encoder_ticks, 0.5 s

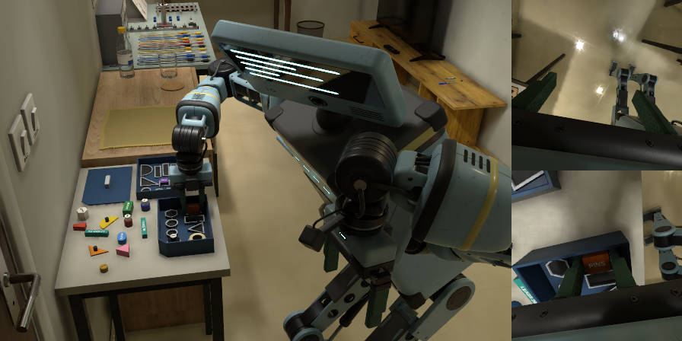R joints 124 78 -105 136 -99 81 -20, 358 -331 809, 0 0 -100, -98 20 0, 37. L joints 47 117 19 127 133 -100 42, 297 362 1095, 0 0 -100, 0 -100 0, 110. Torso joints 341. Base. Camera 636 839 1641, -32 -80 -52, -93 37 0
3461,2939,855,3591,926,2967,1816,37,2588,3374,2264,3497,3558,915,2526,110,341,0,0,2048

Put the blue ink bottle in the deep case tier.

3478,2945,875,3599,950,2991,1816,39,2589,3374,2264,3497,3558,915,2526,110,341,0,0,2048
